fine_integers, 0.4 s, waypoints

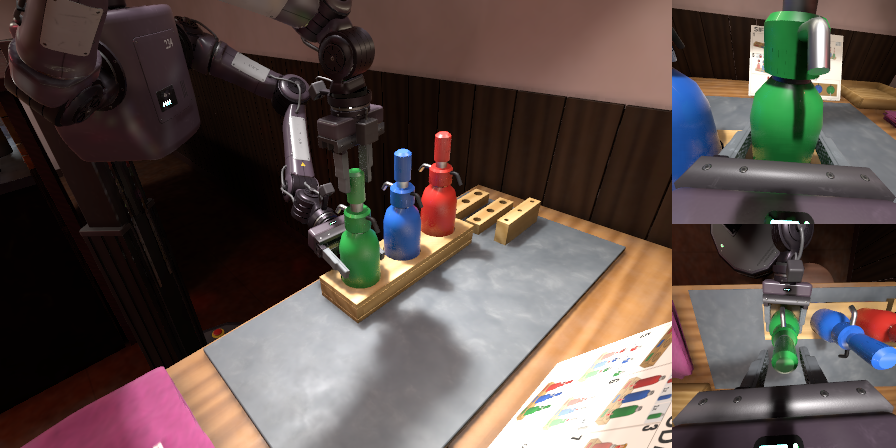R 529 -183 284, 0 0 -100, 65 76 0, 44. L 533 -186 103, 64 -74 -21, -76 -65 0, 80. Base. Camera 582 -803 585, -13 84 -53, 99 10 -8
52871,-18253,28396,10859,29448,3,4352,53275,-18583,10257,19099,-8762,15427,7960,0,0,0

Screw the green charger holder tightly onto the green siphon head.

52882,-18294,28407,10861,29463,14,2152,53262,-18592,10284,19100,-8802,15445,6186,4,21,-3
